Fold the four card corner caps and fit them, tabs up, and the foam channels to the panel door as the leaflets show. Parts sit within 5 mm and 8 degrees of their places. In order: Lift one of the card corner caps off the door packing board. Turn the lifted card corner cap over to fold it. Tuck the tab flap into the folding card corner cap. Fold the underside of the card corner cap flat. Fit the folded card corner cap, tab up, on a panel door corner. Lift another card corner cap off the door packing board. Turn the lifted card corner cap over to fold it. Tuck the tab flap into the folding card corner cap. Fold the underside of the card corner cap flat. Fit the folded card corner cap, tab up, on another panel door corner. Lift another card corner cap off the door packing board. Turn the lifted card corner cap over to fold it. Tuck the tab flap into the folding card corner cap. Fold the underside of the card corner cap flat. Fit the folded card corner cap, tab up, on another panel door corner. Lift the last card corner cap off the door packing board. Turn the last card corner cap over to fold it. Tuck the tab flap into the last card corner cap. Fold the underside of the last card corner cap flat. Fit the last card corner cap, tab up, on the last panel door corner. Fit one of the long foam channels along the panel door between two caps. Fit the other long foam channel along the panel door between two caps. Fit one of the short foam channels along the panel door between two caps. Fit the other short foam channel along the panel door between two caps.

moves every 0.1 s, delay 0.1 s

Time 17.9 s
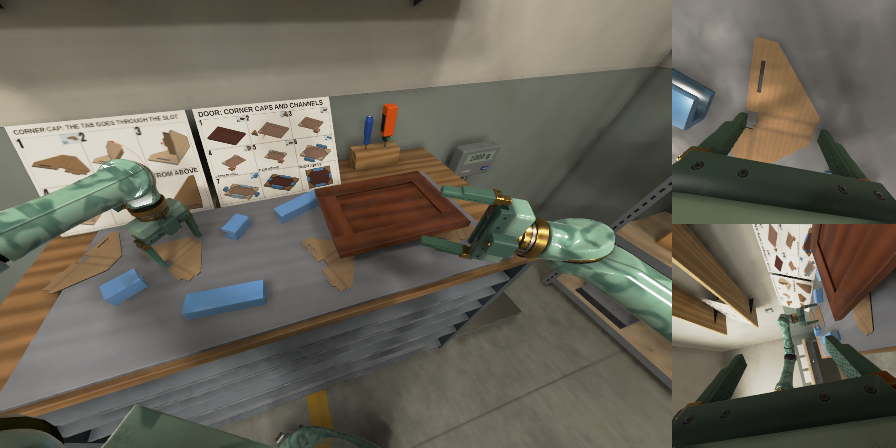C544 R541568321405500532500600500110e623572237 L396619343500600499543500591098e371558275 E512545

L500501500
hold
hold
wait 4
L500500500500500500479
hold
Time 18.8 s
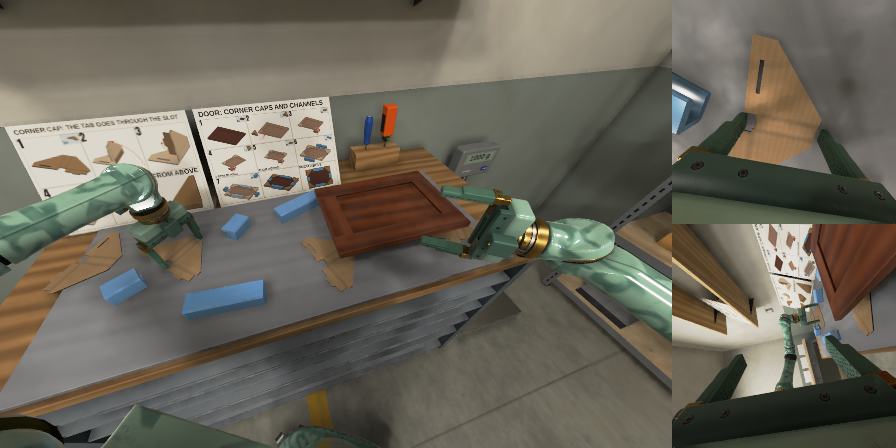C544 R541568321405500532500600500110e623572237 L396620343500600500543500591087e371558275 E512545

hold
hold
L500498499
L500484499
L500467500500502500500
L504451499500504500500
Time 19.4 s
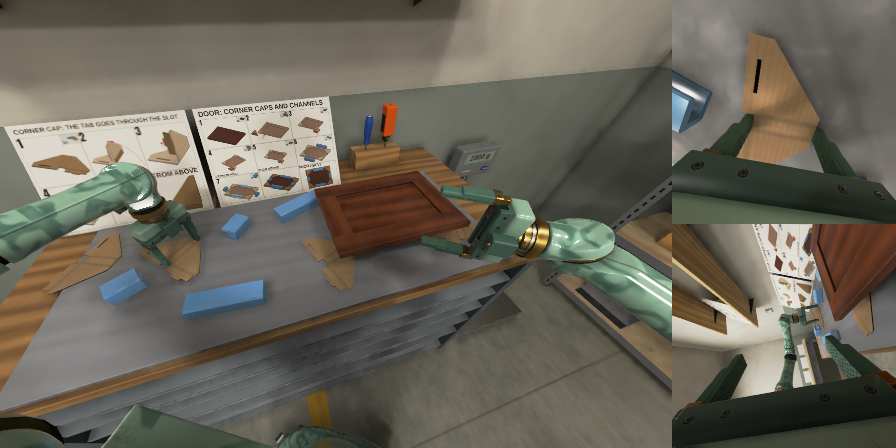C544 R541568321405500532500600500110e623572237 L396616343500600500543500590082e370556275 E512545

L510445497499506500500
L526451494499512500500
L544464491499518500500
L556475489499522500500
L560482488499522500500
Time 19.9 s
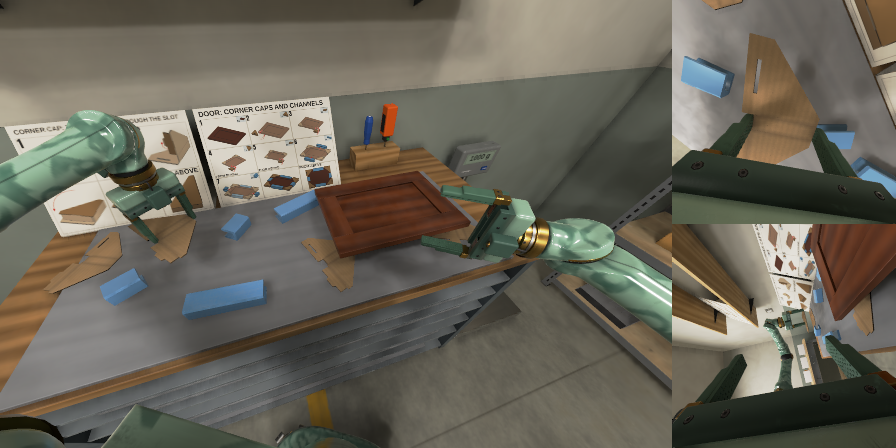C544 R541568321405500532500600500110e623572237 L409593340500600500561500580082e373552280 E512545

L561485487500523499500
L561485487500523499500
L562484487499523499500
L561485488499523500500e529492533
L561485488500523499500e532485533
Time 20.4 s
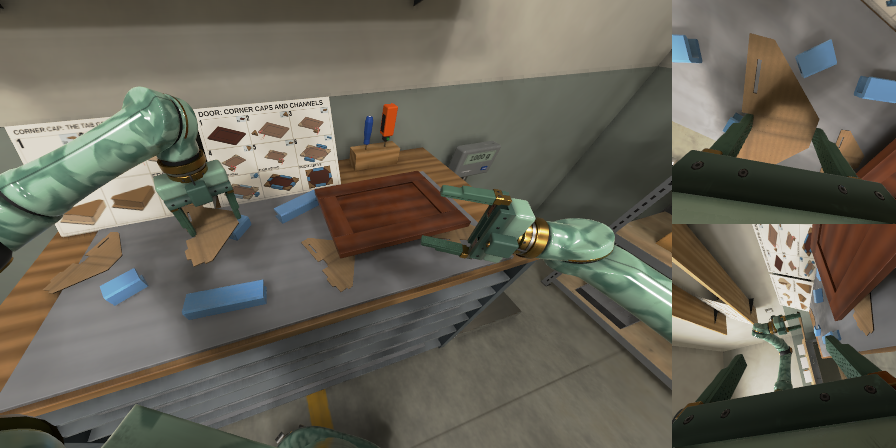C544 R541568321405500532500600500110e623572237 L440585333500600500587500549082e385552296 E512545

L562484487500523499500e535483532
L561484487500522499500e539482530
L560484487500522499500
L561484487500523499500e547482526
R497500500500500500460 L561484487500523499500e551483523
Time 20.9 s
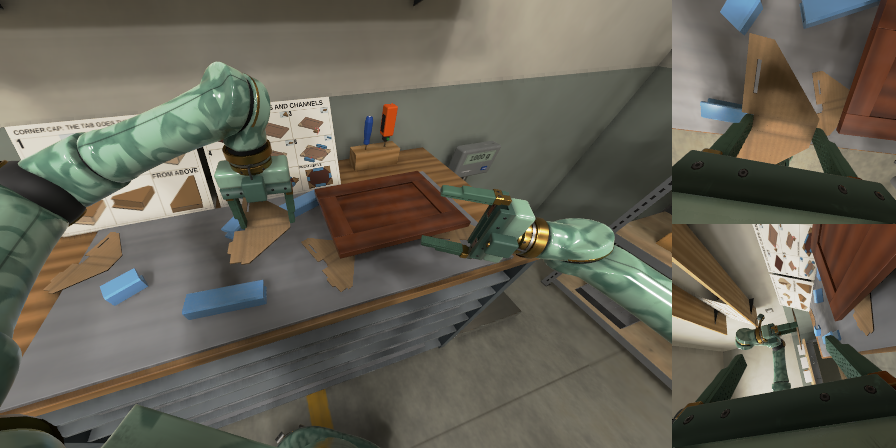C544 R541568321405500532500600500110e623572237 L472577326499600500600501509082e407542311 E512545

R486499505500500500460 L561484487500523499500
R472499509500500500460 L560485487500522499500
R465500512500501500460 L550488490500519499500e547488509
R466500511500501500462 L539490492500515499500e536488504
R478499507 L521493495500508499500
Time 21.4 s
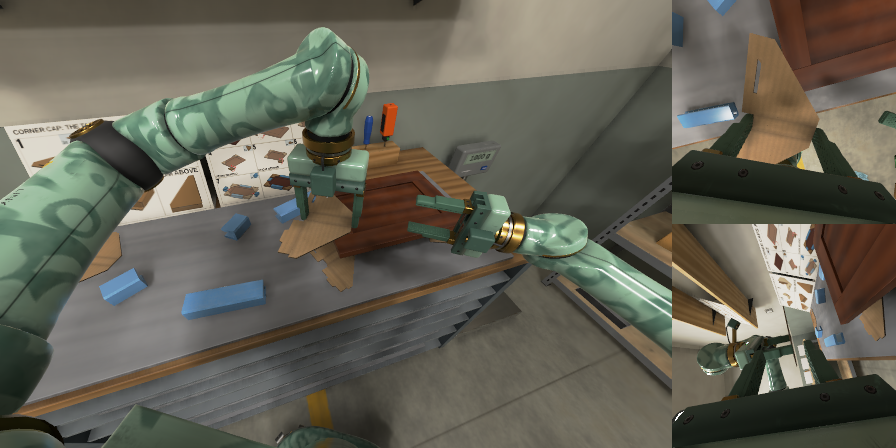C544 R530568325405500532500600500030e617574246 L500569320499600500596501472082e432534317 E512545

L507497498
hold
L500500500500500499500
hold
hold
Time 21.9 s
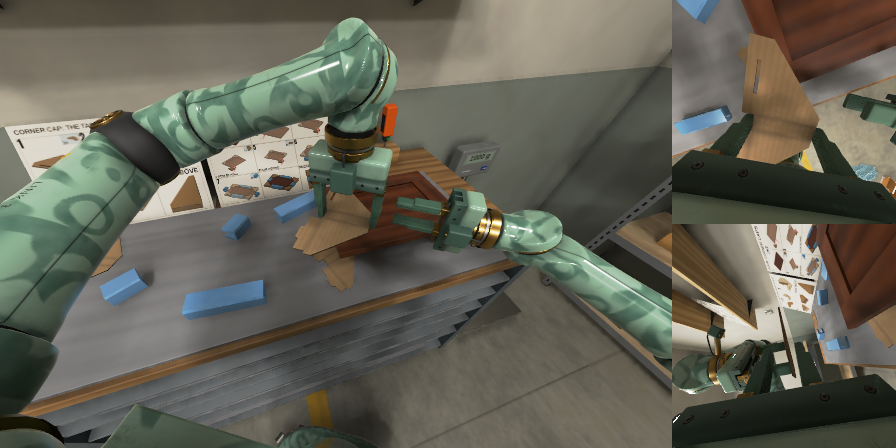C544 R526568326405500532500600500030e617575247 L504569319500600500595500467082e434535317 E512545

hold
R490499503501500500492
R479499507
R471500510500499501500
R469499511500499501500
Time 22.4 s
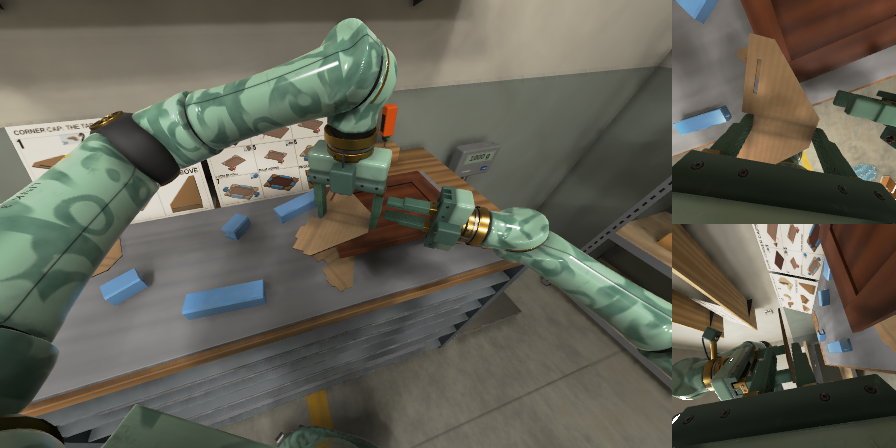C544 R519568329405499532499600500022e613576252 L504569319500600500595500468082e434535317 E512545

R471499510
R473499508
R478499506
R483499504
R491499502
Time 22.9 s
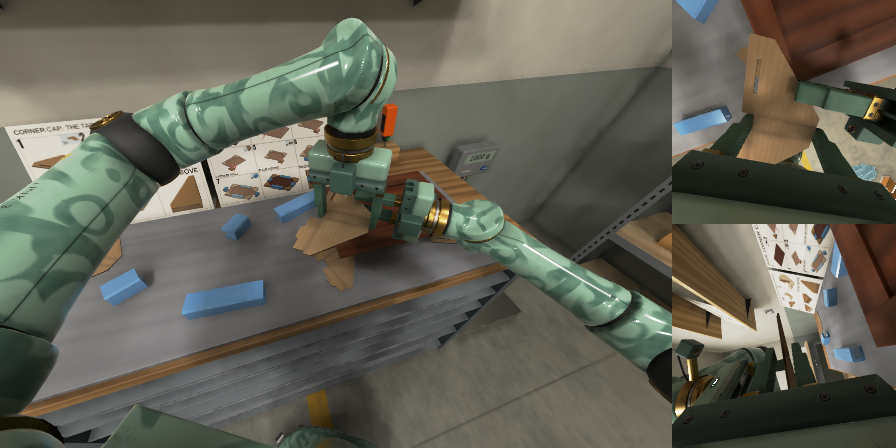C544 R507568333405499531499600500022e605576261 L504569319500600500595500468082e434535317 E512545

R497499500500500500478
hold
hold
R500500500
hold
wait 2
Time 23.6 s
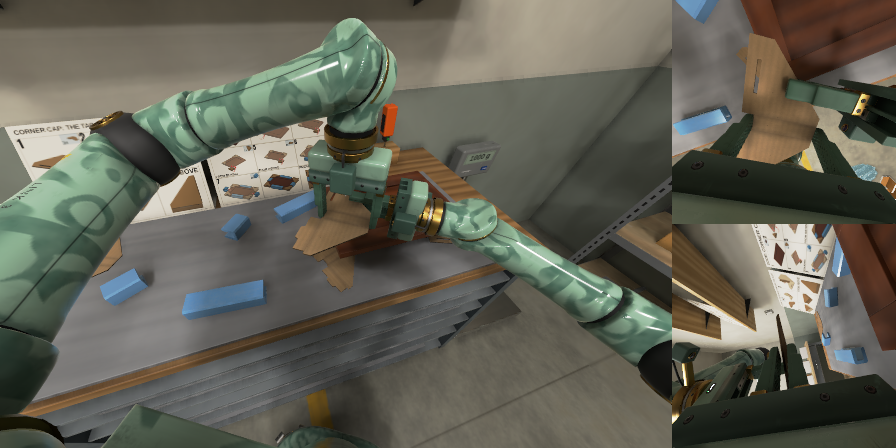C544 R506568334405499531499600500002e604576262 L504569319500600500595500468082e434535317 E512545

hold
L500500499500500500514
hold
hold
L500499500
L500496500
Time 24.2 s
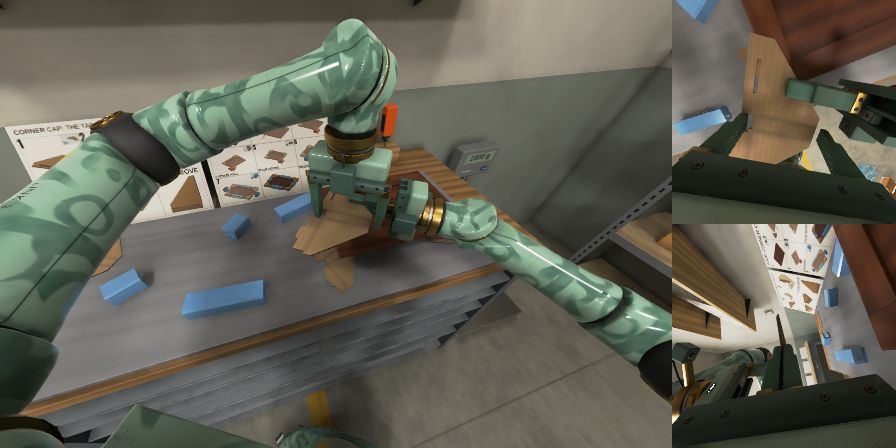C544 R506568334405499531499600500002e604576262 L504569319500600500595500468096e434535317 E512545

L500482500501500500500
L498466500503500499500
L491450501509500497500
R500499499499500500500 L483443502514500496500e477454489
R499499499488500504500 L475439502518500495500
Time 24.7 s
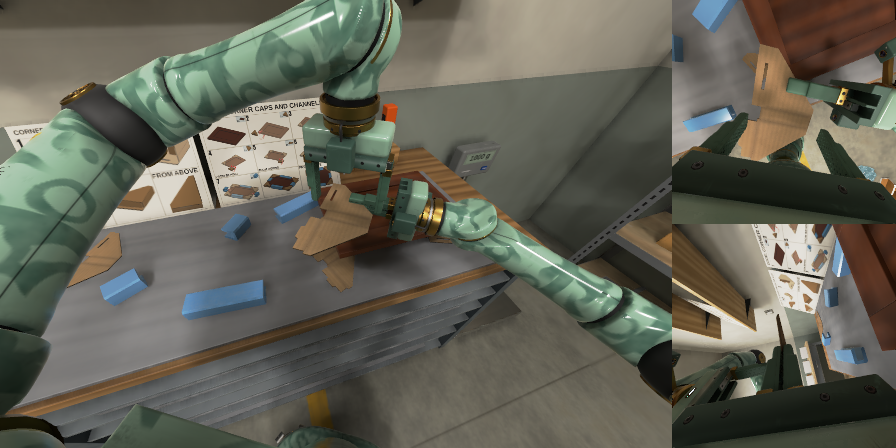C544 R506568334405498531498600500002e604576262 L501553320503600509595500468096e429519314 E512545

R500500499475500508500 L472441502519500495464
R500500499463500511500 L477450501516500495500
R500499500456499513500 L484461501511500497500e479476484
R500500500452499515500 L491478501506500499500e488482488
R500500500453499515500 L497492500
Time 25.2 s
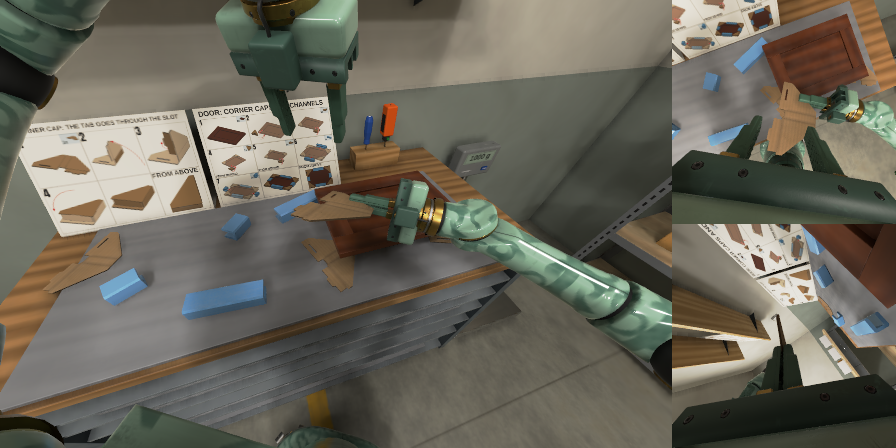C544 R506568334405498531481582447002e607572263 L491528321511593535595501468060e417504306 E512545

R500500499459500513500
R501499500469500509500
R500499499483499505500
hold
R500500499499500500500
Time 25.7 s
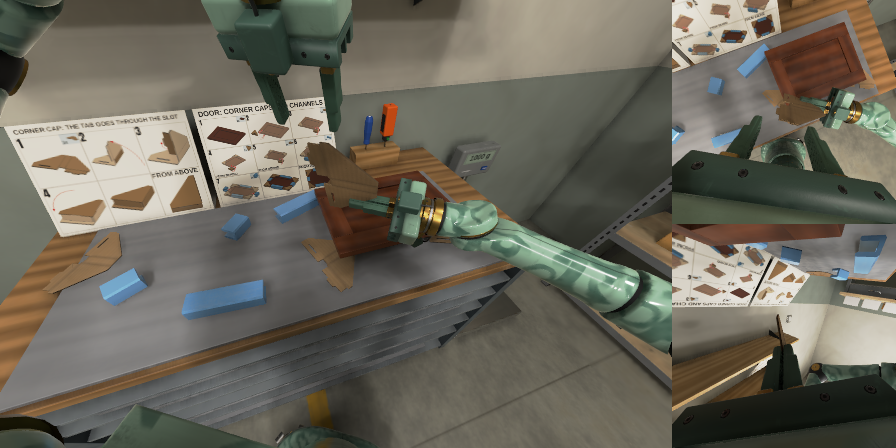C544 R506568334405498531471538412002e608568264 L490527321510593535595502468060e417504306 E512545

hold
R500499500
hold
hold
hold
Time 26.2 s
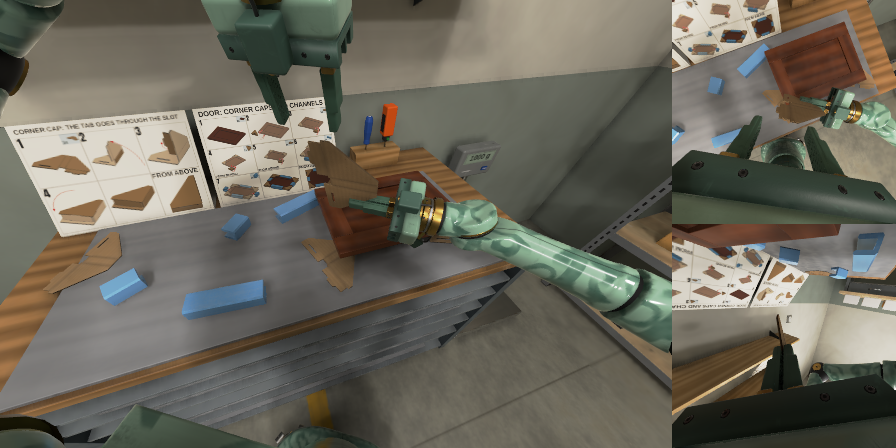C544 R506568334405499531470537412002e608567264 L490527321510593535595502468060e417504306 E512545

L500501500499487495464
L500502501497474490500
L500503501496463485500
L500504500495457483500
L500505501495453482500
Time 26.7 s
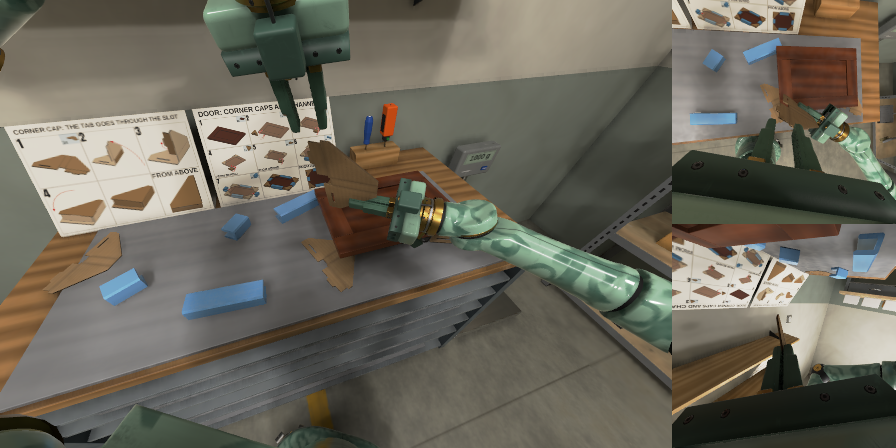C544 R506568334405499531470537412002e608567264 L490529322511593535597483516024e415500303 E512545

L500505501495453482500
L500504501495453482500
L500505501495455482500
L500508503495460484500
L500512504496468487500
